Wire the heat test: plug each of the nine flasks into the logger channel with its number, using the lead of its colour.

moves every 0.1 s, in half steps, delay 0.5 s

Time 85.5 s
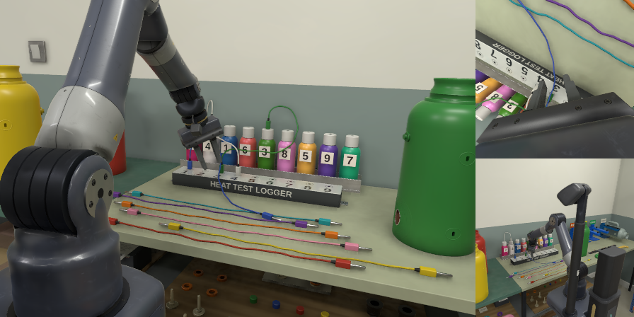C513 R487562498532593519415537464036e451461419

R558526444448488488500
R548526452455490492500
R539526459461492493500
R530528466471496496500
R525528473480500499500
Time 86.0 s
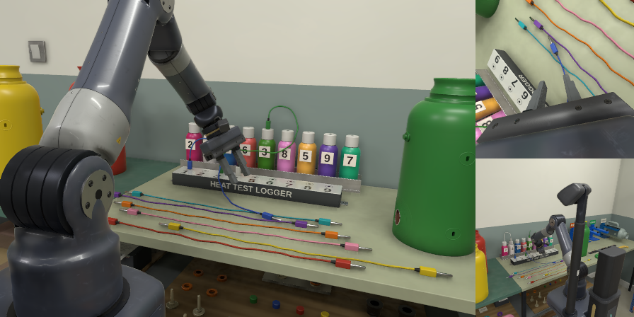C513 R507566478550585484429529435036e457466424

R518520480490502499500
R510514487496502500500
hold
hold
R500500498
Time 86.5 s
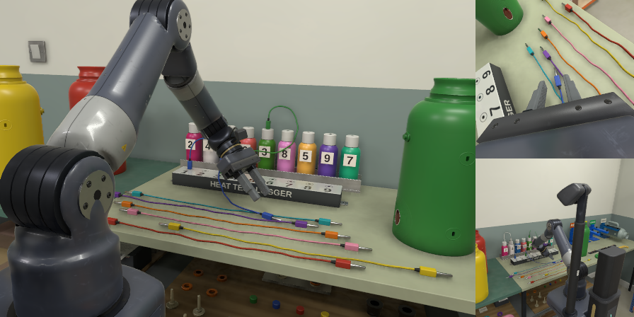C513 R519573466558569457437505423036e463476433

hold
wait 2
R500510502500498500487
R503522506500496500500
R502526504
R500524500
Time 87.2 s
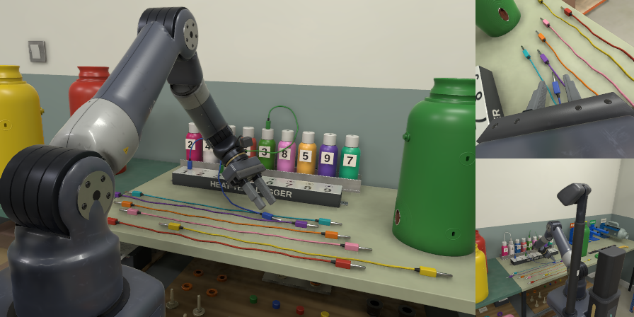C513 R522577463557567453436500423036e466479435

R500520498
R500512500
hold
R500502498
R500502498500500500477
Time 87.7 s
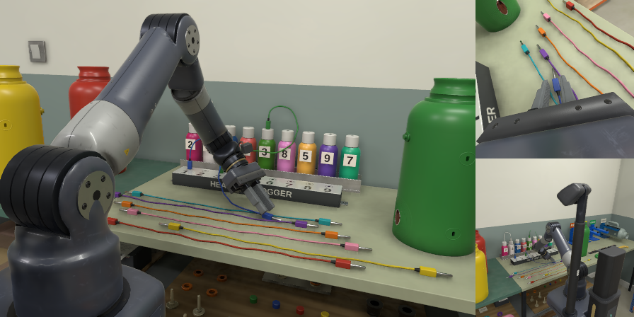C513 R522582464558567453437500422023e466482437

hold
hold
hold
hold
hold
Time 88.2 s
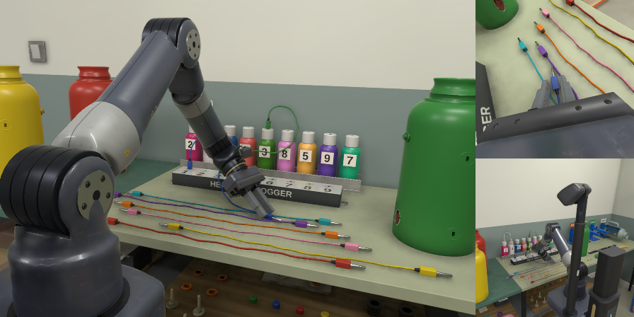C513 R522584464558567453437500422021e467484438

R500488498502500502500
R500470500504500500500
R499440508512500497500
R494416517520502496500
R491402525530508496500
R490402532538512497500
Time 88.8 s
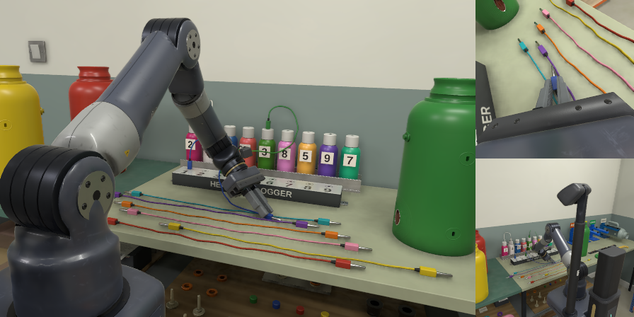C513 R522584464558567453437500422012e467484438

R489408538544516497500
R487414544548518498500
R484422552549518502500
R481428561549518506500
R479438571549518508500
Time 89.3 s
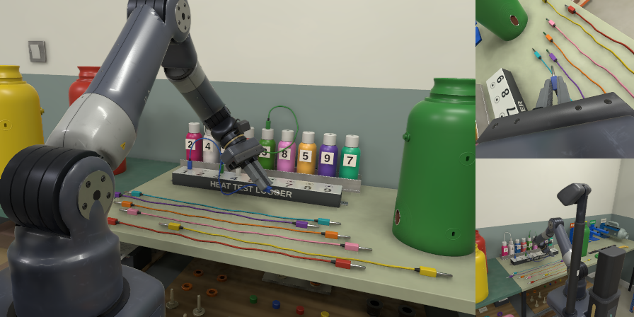C513 R521564469559573464434516426012e463472429

R476446580550518510500
R473454588548518512500
R469462593544518515500
R468472599544516517500
R468476603542516517500
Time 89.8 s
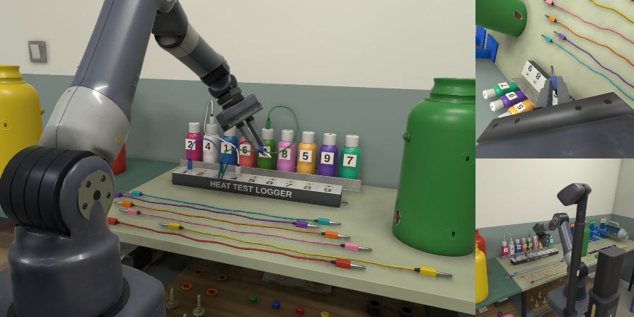C513 R516542483553584490423543452012e458461417

R468484603541516519500
R467488605541516523500
R469490607539516525500
R471494604537516526500
R472498600535518526500
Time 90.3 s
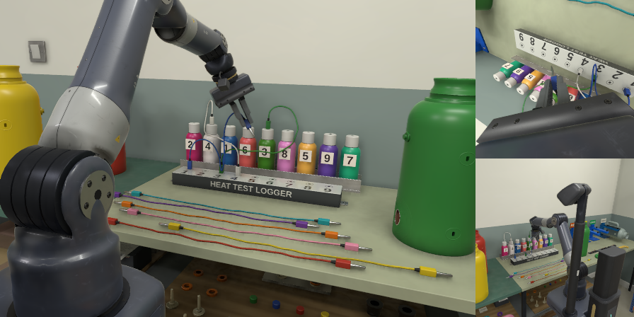C513 R508532509543588520412546486012e457462419

R475498594536518528500
R480500583532514526500
R487500570527512521500
R495502555520508514500
R499502542513504506500
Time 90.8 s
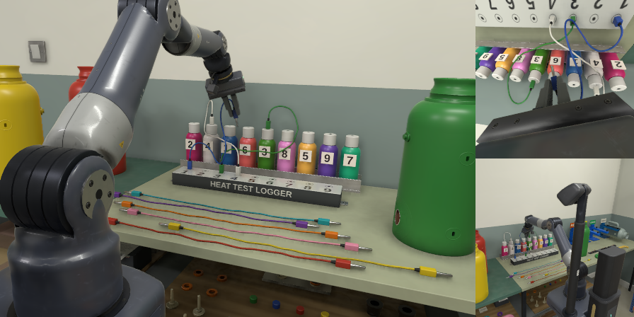C513 R499529541528584547404522517012e459474433

R501502528508500501500
R502500516506500499500
hold
hold
hold
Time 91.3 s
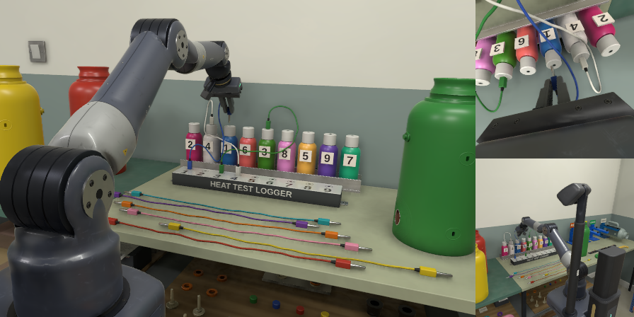C513 R496529559519576562404501529012e461486442

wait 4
R502502498
R502506498500498502500
R502510498
R502512498
R500516498
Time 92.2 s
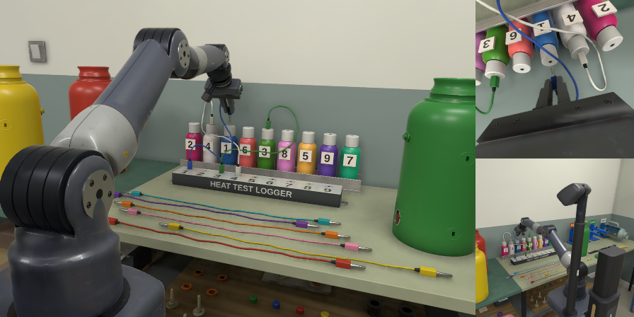C513 R496530561520574564404500529012e461488443

R500516496
R500510496
hold
hold
R500510498
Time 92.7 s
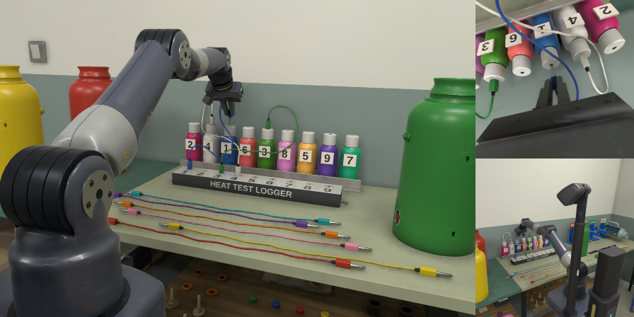C513 R497532561518574564404500528012e461488443

R500522498
R500526498498500500500
R500526498496500500500
R500526498494500501500
R500530498
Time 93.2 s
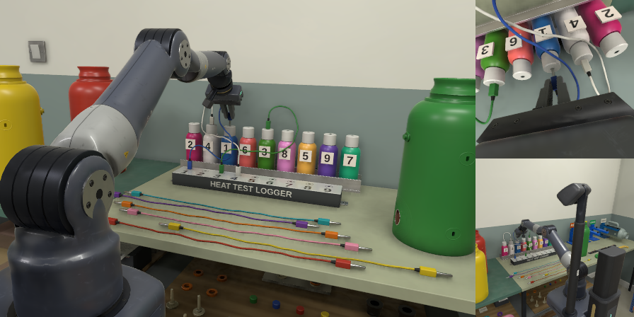C513 R497535561518574564404500528012e461488443

R500534498
R500536498494500503500
R500536498
R500538498492500503500
R500540498
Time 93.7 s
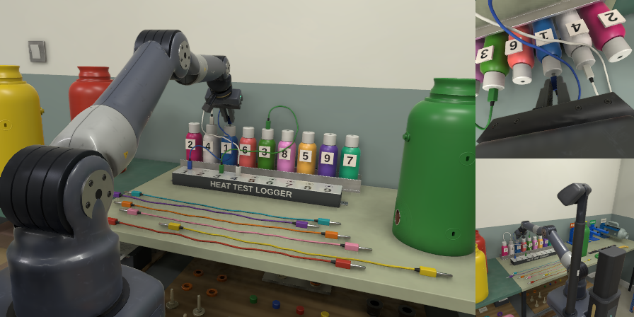C513 R497538561519574564404500528012e461489443

hold
hold
R502524498492500503500
R502508498496500502500
R502500498
R500494498498500502500
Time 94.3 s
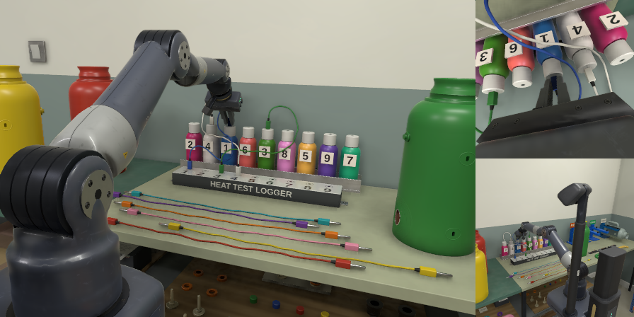C513 R497539561519574565404501528012e461489443

hold
hold
R502496498500500500524
R502498498
hold
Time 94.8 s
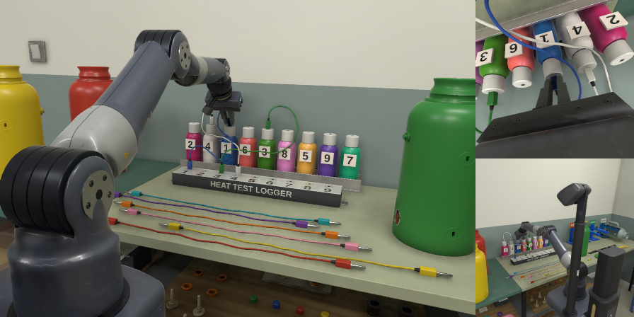C513 R497539561519574564404500528012e461489443

R500498496
R497488488
R493476475
R486458453
R482444436
R482442434
